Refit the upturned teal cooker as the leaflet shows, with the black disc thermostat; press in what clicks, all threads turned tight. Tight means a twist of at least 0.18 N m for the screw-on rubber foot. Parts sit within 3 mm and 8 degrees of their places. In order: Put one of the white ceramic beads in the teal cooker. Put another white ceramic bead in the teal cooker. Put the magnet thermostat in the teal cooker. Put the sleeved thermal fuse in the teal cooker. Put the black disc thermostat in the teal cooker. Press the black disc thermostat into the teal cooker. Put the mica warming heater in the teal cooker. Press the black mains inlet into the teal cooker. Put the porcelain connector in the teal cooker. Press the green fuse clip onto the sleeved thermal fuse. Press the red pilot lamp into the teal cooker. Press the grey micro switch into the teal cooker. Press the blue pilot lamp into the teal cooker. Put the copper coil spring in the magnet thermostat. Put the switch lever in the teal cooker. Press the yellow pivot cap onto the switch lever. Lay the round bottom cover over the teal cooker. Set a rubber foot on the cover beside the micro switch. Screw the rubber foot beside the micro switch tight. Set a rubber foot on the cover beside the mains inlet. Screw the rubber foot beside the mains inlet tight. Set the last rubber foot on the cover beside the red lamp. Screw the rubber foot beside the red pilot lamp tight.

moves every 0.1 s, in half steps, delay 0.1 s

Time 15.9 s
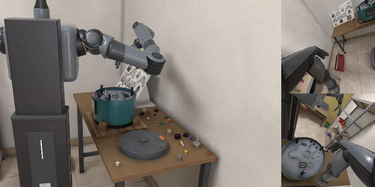C519 R488591624500600500400500504096t517487622i529606623m506607625r482607621e520567544 L265591595500600500446500416096t517513622i529394623m506393625r482393621e282571501

B516500436
B518499430
B518499424
B519499419
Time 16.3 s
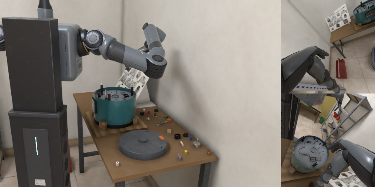C519 R502591615500600500402500520096t517487622i529606623m506607625r482607621e520567533 L277591622500600500434500425096t517513622i529394623m506393625r482393621e279571522

B521499417
R502500499 B522498414
L501500502 B522498410
B522498409
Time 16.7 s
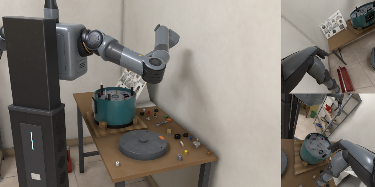C519 R521591595500600500411500545096t517487622i529606623m506607625r482607621e516567508 L306591661500600500416500445096t517513622i529394623m506393625r482393621e282571567

B523498409
B523498409
B523497409
B522497410
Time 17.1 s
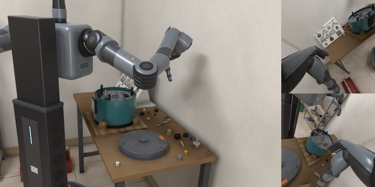C519 R533591571500600500425500567096t517487622i529606623m506607625r482607621e506567488 L342591690500600500405500469096t517513622i529394623m506393625r482393621e295571605

L502500499 B522497413
B522497418
B521497422
B519498426
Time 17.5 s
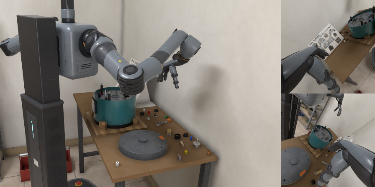C519 R539591545500600500444500583096t517487622i529606623m506607625r482607621e492567472 L384591708500600500400500493096t517513622i529394623m506393625r482393621e317571638

B518498431
B518498436
R500500500 B516498441
L500500500 B514498448
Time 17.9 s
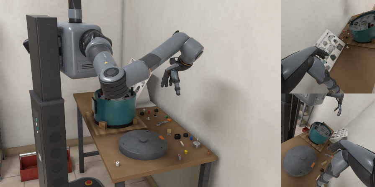C519 R539591526500600500460500592096t517487622i529606623m506607625r482607621e482567464 L416591714500600500401500511096t517513622i529394623m506393625r482393621e335571655

L497500499 B513498455
B511498461
R498500501 B509499467
B507499474
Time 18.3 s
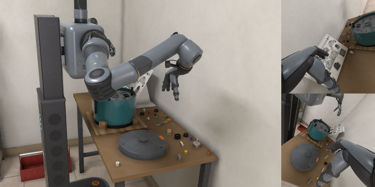C519 R537591511500600500474500597096t517487622i529606623m506607625r482607621e469567457 L443591715500600500403500526096t517513622i529394623m506393625r482393621e357571670

L498500501 B506499480
B504499487
R501498502 L496498500 B502499493
hold
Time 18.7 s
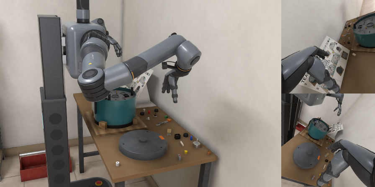C519 R536591507500600500478500598096t517487622i529606623m506607625r482607621e466567456 L450591715500600500405500530096t517513622i529394623m506393625r482393621e363571673

L497500499
R497500499 L500500500
hold
hold
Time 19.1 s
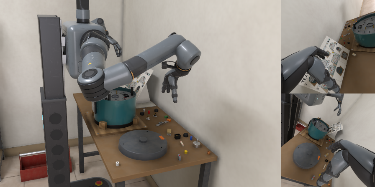C519 R536591507500600500478500598096t517487622i529606623m506607625r482607621e466567456 L450591715500600500405500530096t517513622i529394623m506393625r482393621e363571673

hold
R500500500
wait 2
B500500500
Rr500497501
Rr502477499
Rr505443481
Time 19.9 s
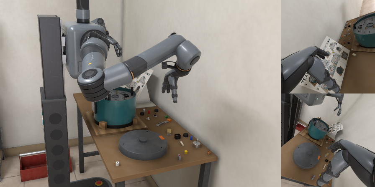C519 R536591507500600500479500598096t517487622i529606623m506607625r482606621e466567455 L450591715500600500405500530096t517513622i529394623m506393625r482393621e363571673

Rr504441456
Rr502463451
hold
Rr500499489
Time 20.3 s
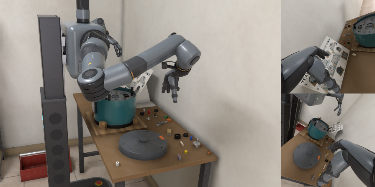C519 R536591507500600500479500598096t517487622i529606623m506607625r487540575e466567455 L450591715500600500405500530096t517513622i529394623m506393625r482393621e363571673

Rr500500495
R499500506t500504501i500497501m500496500r500501497
R499500524t500509502i499491501m500490500
R499500550t500510501i499489501m500488500
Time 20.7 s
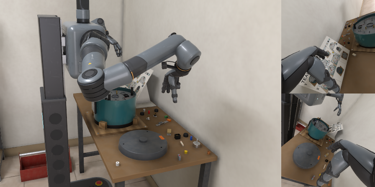C519 R536591508500600500479500598096t517490623i529604624m506605625r487540568e467567456 L450591715500600500405500530096t517513622i529394623m506393625r482393621e363571673

R498500575500498500500t500512501i499488500m500488500
R498500592t500512500i499489500m500488500
R498506599t500511500i499489500m500488500e545470504
R495510603500500500500t500511500i499489500m500488500
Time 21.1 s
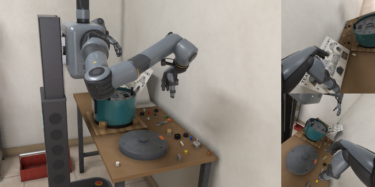C519 R536592525500600500477500597067t517505624i527588625m506588625r487540567e475563456 L450591715500600500405500530096t517513622i529394623m506393625r482393621e363571673

R495514603500498500500t500512500i499489500m500488500
R495516603t500510500i499488500m500488500
R495520603t500509500i499488500m500488500
R493524603502498499500t500509500i499494500m500495500
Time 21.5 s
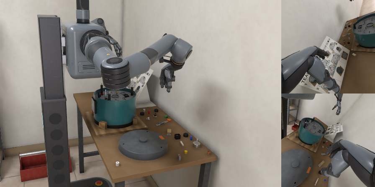C519 R535594545499600499476501597042t517517624i526575625m506575625r487540567e486556459 L450591715500600500405500530096t517513622i529394623m506393625r482393621e363571673

R493526600t500506500m500498500
R491526601t501514497i499491498m500492498r500500498
R487530601t500502500i500498500m500497500r500500499
R485534602502498499500t500509498i500495499m500496499
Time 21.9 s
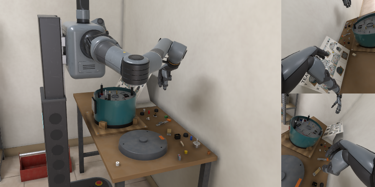C519 R533601570499600499476501597019t518530623i525564624m506565624r487540566e505561471 L450591715500600500405500530096t517513622i529394623m506393625r482393621e363571673

R484534601502496499500t499497501i500503501m500502501r500500501
R484536601
R483540599
R481542596502498499500i500501500m500501500
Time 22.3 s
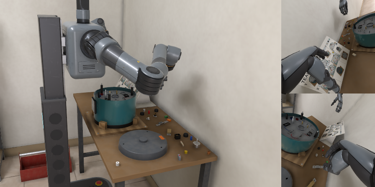C519 R530609592499600499474500597021t517528623i525566625m506566625r487540567e516573488 L450591715500600500405500530096t517513622i529394623m506393625r482393621e363571673

R479544597
R480546594501498497500
R481548591
R479552590
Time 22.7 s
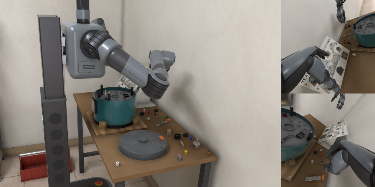C519 R526619612499600499473500596023t517527624i525567625m506566625r487540567e521582506 L450591715500600500405500530096t517513622i529394623m506393625r482393621e363571673

R478556588502498499500
R479558585
R480562582
R481568577502498499500
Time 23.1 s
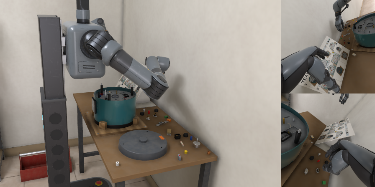C519 R522629629499600499472500596023t517527624i525567625m506566625r487540567e521587520 L450591715500600500405500530096t517513622i529394623m506393625r482393621e363571673

R482576571
R485578565
R484578556
R484572546
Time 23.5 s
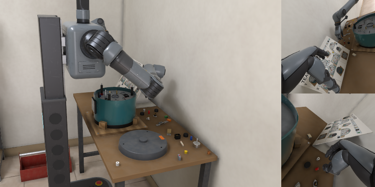C519 R519645645499600499471500596023t517527624i525567625m506566625r487540567e517592535 L450591715500600500405500530096t517513622i529394623m506393625r482393621e363571673

R486556533
R489536524
R495518510
hold
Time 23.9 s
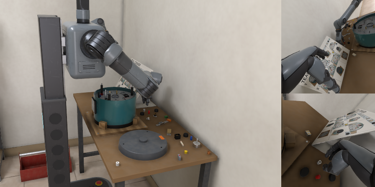C519 R515658653499600500471500596023t517527624i525567625m506566625r487540567e512595545 L450591715500600500405500530096t517513622i529394623m506393625r482393621e363571673

R500500500
hold
R498504501
R494516499
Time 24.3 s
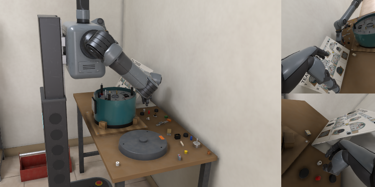C519 R515659653499600500471500596023t517527624i525567625m506566625r487540567e511595545 L450591715500600500405500530096t517513622i529394623m506393625r482393621e363571674

R490526499
R487534499
R489536498
R496530498
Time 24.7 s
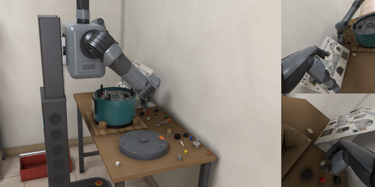C519 R513665653499600500471500596023t517527624i525567625m506566625r487540567e510596546 L450591715500600500405500530096t517513622i529394623m506393625r482393621e363571674

R500520500
R500514500
R500508500
R500504500
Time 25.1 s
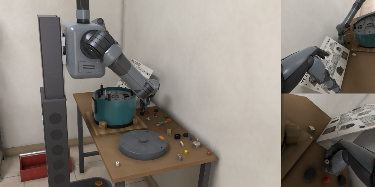C519 R513669653499600500471500596023t517527624i525567625m506566625r487540567e508598547 L450591715500600500405500530096t517513622i529394623m506393625r482393621e363571674

hold
hold
Rt500504500i500495500m500496500
Rt500505500i499494500m500495500
Rt500505500i499494500m500495500
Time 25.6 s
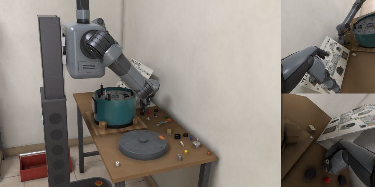C519 R513669653499600500471500596016t517530624i525563625m506563625r487540567e508598547 L450591715500600500405500530096t517513622i529394623m506393625r482393621e363571674

Rt500505500i499494500m500495500
Rt500504500i499494500m500495500
Rt500504500i499494500m500495500
Rt501500500i500499499m500495500
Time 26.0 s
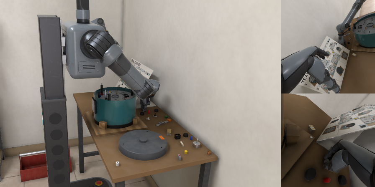C519 R513669653499600500471500596008t516533624i524558626m506558625r487540567e508598547 L450591715500600500405500530096t517513622i529394623m506393625r482393621e363571674

Rt501503499i500496499m500499499
Rt501510497i500494498m500498498r500500498
Rt501515496i499492498m500496498r500500497
Rt501513496m500496498r500500497
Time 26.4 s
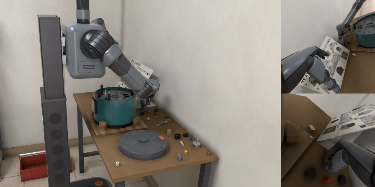C519 R513669653499600500471500596005t516535624i524557625m506557624r487540565e508598547 L450591715500600500405500530096t517513622i529394623m506393625r482393621e363571674

Ri499492497m500495498r500500497
Rr500500497
Rr500500497
hold
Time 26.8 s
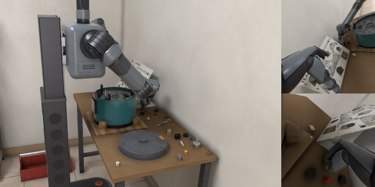C519 R513669653499600500471500596005t516535623i524556625m506557624r487540561e508598547 L450591715500600500405500530096t517513622i529394623m506393625r482393621e363571674

R500498500r500500497 L500498500
R500490500e504486500 L500490500e500490500
R500478500e504474500 L500478500e500478500
R500466500t503512497r500501498e502466499 L499468498e500466500
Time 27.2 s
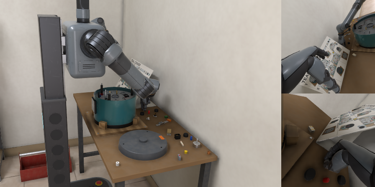C519 R513667653499600500471500596005t516535623i524556625m506557624r487540559e508595547 L450588715500600500405500530096t517513622i529394623m506393625r482393621e363569674

R499456498e502462496 L499458498e501462502
R500452500e502460496 L500452500e501460502
R500460500t502512496r500501499e501462497 L500456500e501462502
R500462500e499462498 L502460499e500462500
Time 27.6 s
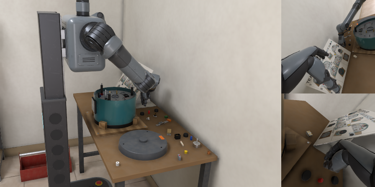C519 R513657653499600500471500596005t517535624i524556625m506556624r487542557e509587547 L450578715500600500405500530096t517513622i529394623m506393625r482393621e363560674

R500462500e499462498 L502462499e500462500
R500462500e500460500 L499464498e500462500
R500462500e500462500 L499464498e499462498
R499464498e499462498 L500464500e500462500
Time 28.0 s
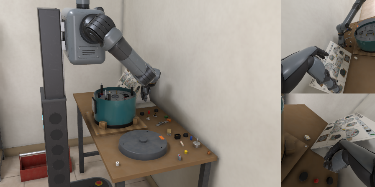C519 R513649653499600500471500596005t516535624i524556625m506556624r486542556e509578547 L450570715500600500405500530096t517513622i529394623m506393625r482393621e363552674

R499460498e499460498 L500460500e500462500
R500460500e500460500 L500460500e500460500
R500462500e500460500 L500460500e500460500
R500462500e500462500 L500460500e500462500
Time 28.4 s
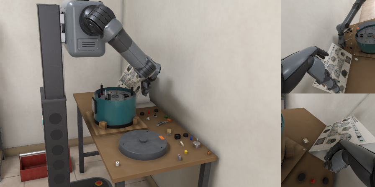C519 R513640653499600500471500596005t516535624i524556625m506556624r486542556e509569546 L450561715500600500405500530096t517513622i529394623m506393625r482393621e363543674

R500462500e500462500 L500462500e500462500
R500462500e500462500 L499464498e499462498
R500466500e498462501 L499468498e499464498
R500478500e495466503 L500478500e498468497
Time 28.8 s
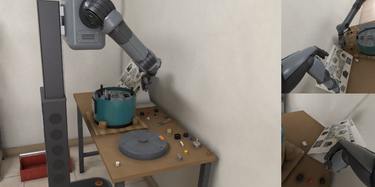C519 R513633653499600500471500596005t516535624i524556625m506556624r486542556e509563546 L450554715500600500405500530096t517513622i529394623m506393625r482393621e363537674

R500492500 L500492500
R500498500 L500498500
hold
hold
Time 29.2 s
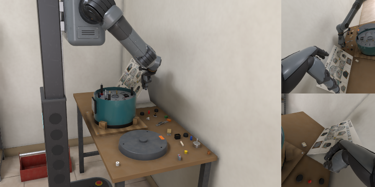C519 R513631653499600500471500596005t516535624i524556625m506556624r486542556e508559547 L450553715500600500405500530096t517513622i529394623m506393625r482393621e363532673

hold
R493484490
R484468479
R465462468501498502500
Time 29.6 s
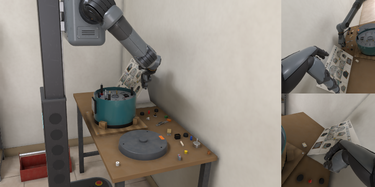C519 R511627651499600500471500596005t516535624i524556625m506556624r486542556e509559543 L450552715500600500405500530096t517513622i529394623m506393625r482393621e363532673

R443460456501496502500r500501500
R429462449t502514496i499491497
R423466447500496500500t502516495m500494497
R419472445i499490496
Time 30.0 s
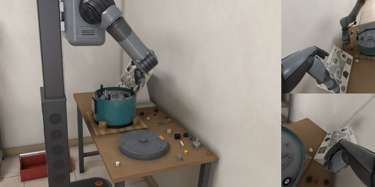C519 R499620642499600501470499595005t516535624i524557625m506556624r486543556e509561533 L450552715500600500405500530096t517513622i529394623m506393625r482393621e363532673

R419478445498496501500
R418482443498496501500
R417486442500496500500
R417496442500496500500
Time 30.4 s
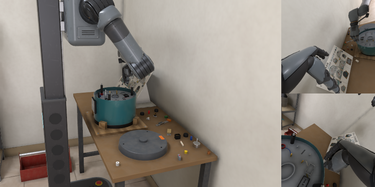C519 R479614628499600501467499594004t516535624i524556625m506556624r486543556e503566518 L450552715500600500405500530096t517513622i529394623m506393625r482393621e363532673

R418508443499496503500
R427518450499496503500
R437524458500496500500t502514496i499491497m500495498
R457528471t502511496i499492497m500496498
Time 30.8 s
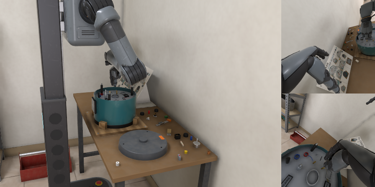C519 R464617618498600501464498593004t516535624i524556625m506556624r486543556e497569511 L450552715500600500405500530096t517513622i529394623m506393625r482393621e363532673

R475528483
R490518492
R499506498498498501500
hold
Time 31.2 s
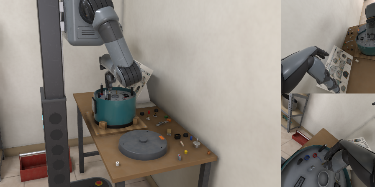C519 R459621615499600501464499593005t516535623i524556625m506556624r486543556e492570507 L450552715500600500405500530096t517513622i529394623m506393625r482393621e363532673

hold
R500504500504500500500
R500508500506500498500
R500508500
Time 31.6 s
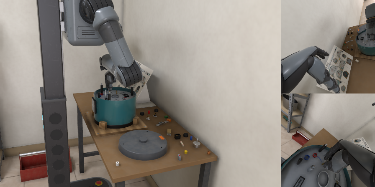C519 R460622615499600503463497593005t516535623i524556625m506556624r486543556e492570507 L450552715500600500405500530096t517513622i529394623m506393625r482393621e363532673

R500506500
R500506500
R500506500
R500506500
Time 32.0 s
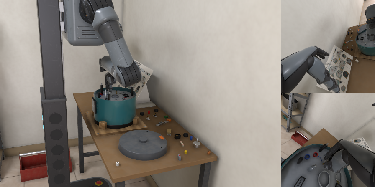C519 R459623615499600503463497593005t516535623i524556625m506556624r486543556e492570507 L450552715500600500405500530096t517513622i529394623m506393625r482393621e363532673

R500504500
hold
hold
R500508500
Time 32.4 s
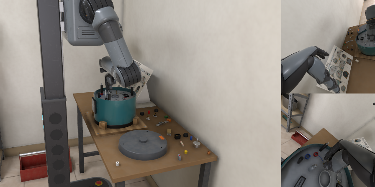C519 R459624615499600503463497593005t516535623i524556625m506556624r486543556e492571507 L450552715500600500405500530096t517513622i529394623m506393625r482393621e363532673

R500518500
R502520499
R502518499
R500512500
